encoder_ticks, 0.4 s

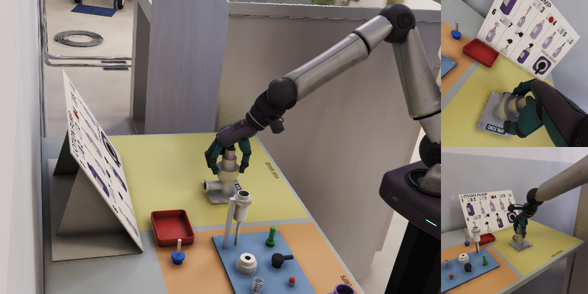R joints 71 36 51 98 -56 29 37, 535 -286 79, -2 0 -100, 88 -48 -2, 53, tips 14 13 124, 24 81 125, 6 81 125, -10 41 57, -22 41 52. Torso joints 619. Base. Camera 1341 669 821, -55 -68 -48, -81 57 11
2853,2459,2630,3165,1411,2379,2471,53,14,13,124,24,81,125,6,81,125,-10,41,57,-22,41,52,619,0,0,2048

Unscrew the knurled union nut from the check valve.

3014,2798,2981,2995,1539,2660,1646,37,16,36,120,23,67,123,7,67,122,-11,43,56,-21,42,52,619,0,0,2048
